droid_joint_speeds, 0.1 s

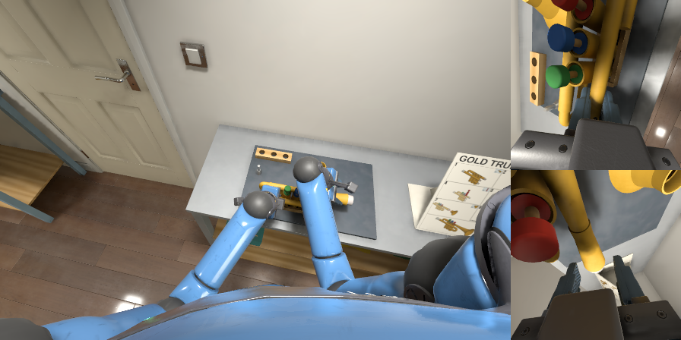R joints -2 -3 116 -40 -110 -75, 401 -339 128, -1 -61 -79, 89 -37 27, 50. L joints -47 4 102 -4 -72 -68, 434 -137 88, 42 -35 -83, -78 32 -53, 18. Torso joints 719. Base. Camera 99 -11 831, 53 -9 -84, -16 -99 0

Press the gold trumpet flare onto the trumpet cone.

[0.43, 0.01, 0.40, 0.85, 0.17, 0.00, 0.47, 0.01, 0.00, 0.00, 0.00, 0.00, 0.00, 0.89, 0.000, 0.000, 0.000, 0.00]
